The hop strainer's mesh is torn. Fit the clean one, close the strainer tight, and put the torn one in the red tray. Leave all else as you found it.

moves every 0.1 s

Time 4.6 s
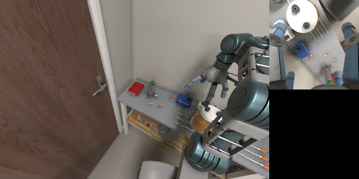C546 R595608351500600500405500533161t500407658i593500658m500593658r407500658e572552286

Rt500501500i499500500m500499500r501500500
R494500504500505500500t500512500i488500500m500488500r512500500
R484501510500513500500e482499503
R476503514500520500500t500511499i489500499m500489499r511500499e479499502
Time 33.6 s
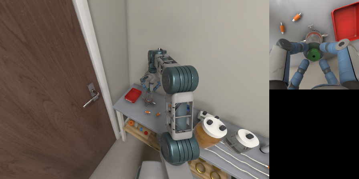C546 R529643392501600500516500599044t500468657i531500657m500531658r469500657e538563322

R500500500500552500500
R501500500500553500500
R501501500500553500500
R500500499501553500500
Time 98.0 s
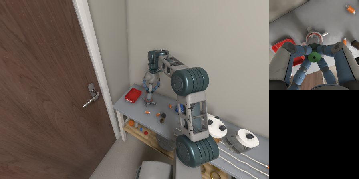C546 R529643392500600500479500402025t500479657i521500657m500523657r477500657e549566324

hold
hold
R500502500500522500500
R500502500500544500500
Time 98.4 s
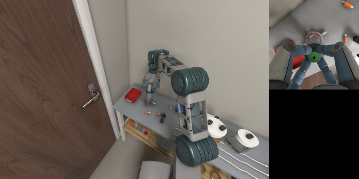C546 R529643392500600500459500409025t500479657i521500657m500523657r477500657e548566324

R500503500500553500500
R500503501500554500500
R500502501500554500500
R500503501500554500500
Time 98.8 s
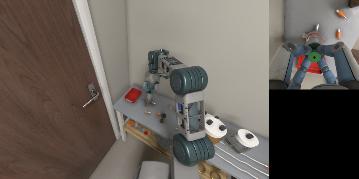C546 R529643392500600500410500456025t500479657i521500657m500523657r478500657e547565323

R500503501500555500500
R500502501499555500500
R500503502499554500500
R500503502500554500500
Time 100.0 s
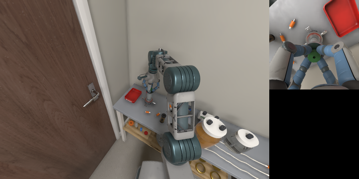C546 R529644392500600500543500590025t500479657i521500657m500523656r478500657e539563322

R502503502500555500500
R502503502500555500500
R502503501500555500500
R502503501500554500500
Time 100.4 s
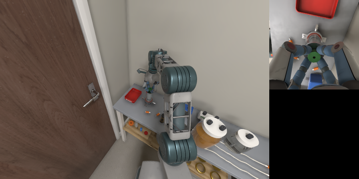C546 R529644392499600500595500532025t500479657i521500657m500523656r478500657e537563322

R502503501500554500500
R502503501500555499500
R502503501500555499500
R502503501500555500500
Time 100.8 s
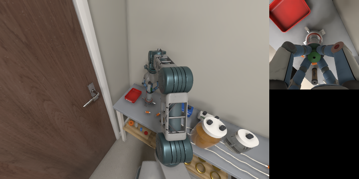C546 R529644392500600500593500464025t500479657i521500657m500523656r477500657e534564322

R502503500500554500500
R502503500500551500500
R501503500500533500500
hold
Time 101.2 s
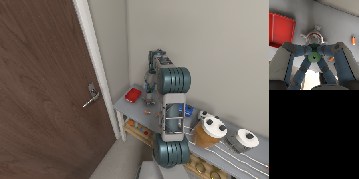C546 R529644392500600501550501413025t500479657i521500657m500523656r477500657e532564321

hold
hold
R500500500
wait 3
R501502500t500507496i486500493m500487494r514500493
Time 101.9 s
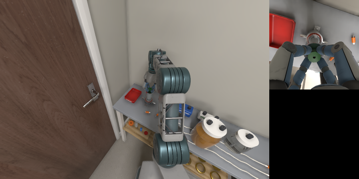C546 R529644392500600500549500413025t500479657i521500657m500523656r478500657e532564321

R501503500500499500500t500501499i498500499m500498499r502500499
R501503500500495500500t500498500i502500500m500502500r498500500
R501503500499488500500t500496500i504500500m500504500r496500500
R501503500499471500500t500492500i509500500m500508500r493500500
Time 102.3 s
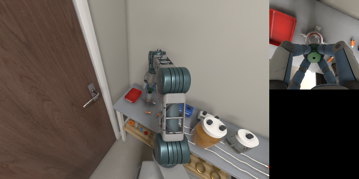C546 R529644392500600500561500421032t500475657i524500657m500526657r474500657e532564321

R501501500500455500500t500491501i509500500m500508501r492500500
R500500500500448500500t500494501i509500500m500504501r492500500
R500499500500448500500i503500500r494500500
R500499500500447500500r499500500
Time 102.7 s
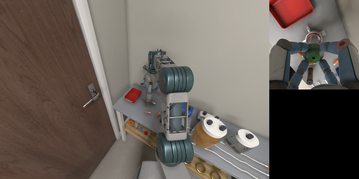C546 R529644392500600500597500474044t500468657i533500657m500532658r467500657e535564322

R500499500500447500500i499500500r502500500
R500500500500447500500
R500500500500447501500
R501499500500447501500
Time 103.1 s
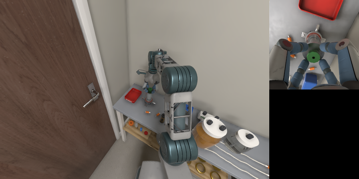C546 R529644392500600500581500559044t500468658i532500657m500531658r468500657e537563322

R501499500500448500500
R500500500500448500500
R499500500500447500500
R500499500500447500500
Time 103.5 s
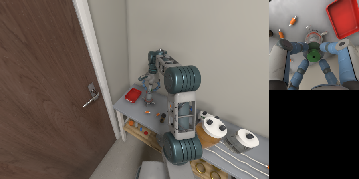C546 R529644392500600500516500599044t500468658i532500657m500531658r468500657e540563322

R500499500500447500500
R500500500500447500500
R500500500500447500500
R500499500500448500500
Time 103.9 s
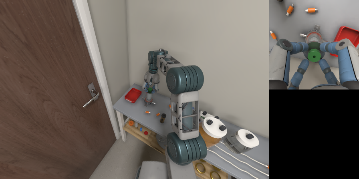C546 R529644392500600500449500586044t500468658i532500657m500531658r468500657e543564322

R500499500500448500500
R501500500500447500500
R500500500500447500500
R500499500500447500500
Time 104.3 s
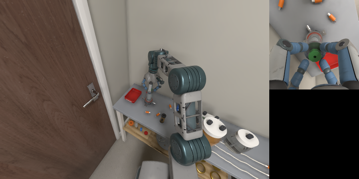C546 R529644392500600500401500516044t500468658i532500657m500531658r468500657e545564323

R500499500500447500500
R500500500500447500500
R500500500500448500500
R500500500500448500500
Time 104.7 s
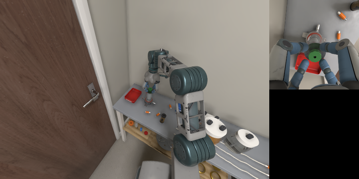C546 R529643392500600499419500442044t500468658i532500657m500531658r468500657e547566323

R500499500501447500500
R500499500501447500500
R501499499500451500500
R500500499500469500500
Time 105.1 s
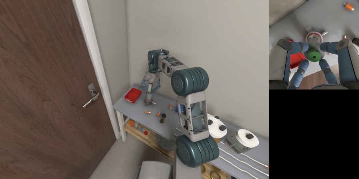C546 R529643392500600500478500402044t500468658i532500657m500531658r468500657e549566323

R500500500500489500500
hold
R500500500500500500500
hold
hold
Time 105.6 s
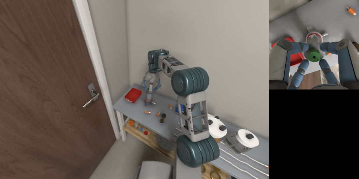C546 R529643392500600500482500402044t500468658i532500657m500531658r468500657e549566323

Rt500505500i495500500m500495500r504500500
hold
Rt500505500m500495500r504500500
Rt500505500i495500500m500495500r504500500
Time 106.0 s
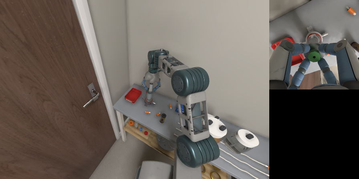C546 R529643392500600500482500402034t500473658i527500657m500526658r472500657e549566323

Rt500505500i495500500m500495500r504500500
Rt500505500m500494500r504500500
Rt500505500i495500500m500500499r504500500
Rt500501500i499500500m500497499r501500500
Rt500507497i491500496m500488495r509500496
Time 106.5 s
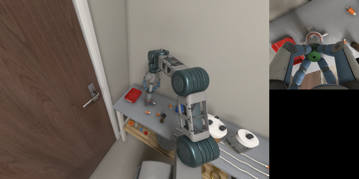C546 R529643392500600500482500402029t500477658i523500658m500525658r475500658e549566323

Rt500512493i483500491m500479490r517500491
R500500500500504500500t500516491i478500488m500474487r522500488
R500500500500522500500t500515492m500475487
R500499500500542500500t500514493
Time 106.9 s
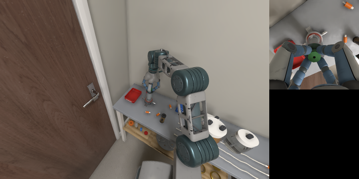C546 R529643392500600500461500408026t500479657i522500657m500523658r477500656e548566323

R500499500500552500500r520500490
R500499500500554500500
R500499501500554500500
R500499501500554500500
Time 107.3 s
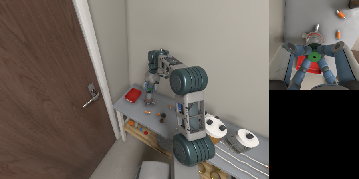C546 R529643392500600499407500463026t500479657i522500657m500523658r477500656e547565323

R500499501500554500500
R500499501501554500500
R500499501501554499500
R500499502500554499500
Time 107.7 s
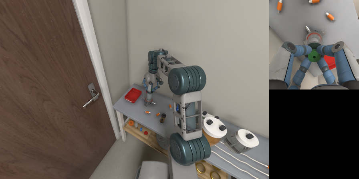C546 R529643392500600500405500532026t500479657i522500657m500523658r477500656e545564323

R500499502500555500500
R501499502500555500500
R501499502500554500500
R501499502501554500500
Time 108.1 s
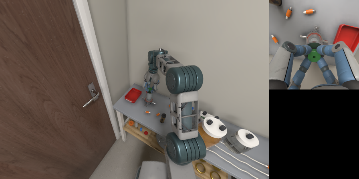C546 R529643391500600499466501594025t500478657i522500657m500523657r477500656e542564323

R501499502501554500500
R501499502500554500500
R501499502500554500500
R502499502500554500500
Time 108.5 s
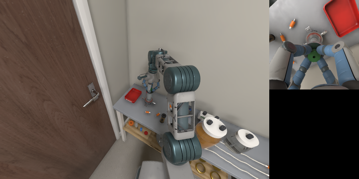C546 R529643392500600500543500590025t500478657i522500657m500523657r477500656e540563322

R502499502500555500500
R502499501500555500500
R502499501501554499500
R502499501501554499500
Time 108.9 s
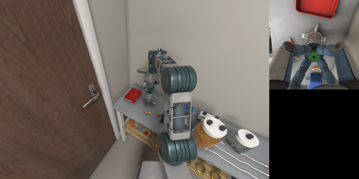C546 R529643392500600500595500531025t500478657i522500657m500523657r477500656e537563322

R502499501500554500500
R502499501500554500500
R502499501500554500500
R502499500500555500500
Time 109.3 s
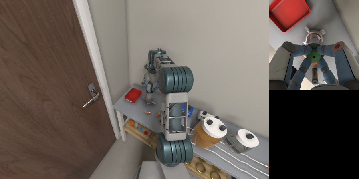C546 R529643392500600500589500454025t500478657i521500657m500523657r477500657e534564322

R502499500500555500500
R501499500500551500500
R501499500500532500500
hold
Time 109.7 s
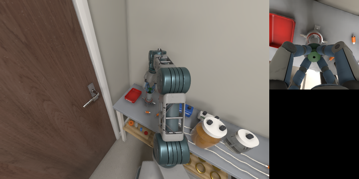C546 R529643392500600500548500412025t500478657i521500657m500523657r477500657e532564321

hold
hold
Rt500507497i489500495m500488495r511500496
R501499500501499500500t500499500i499500500m500501500r499500500
R501499500501495500500t500498500i502500500m500502500r498500500
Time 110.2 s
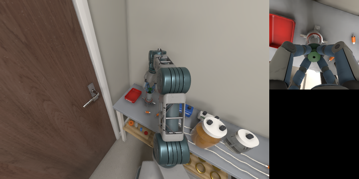C546 R529643392500600500549500413028t500477657i522500657m500524658r475500657e532564321

R501500500500487500500t500496500i504500500m500504500r496500500
R500500500500470500500t500492500i508500500m500507500r493500500
R500500500500455500500t500492500i508500500m500507500r492500500
R500500500500449500500t500495500r495500500
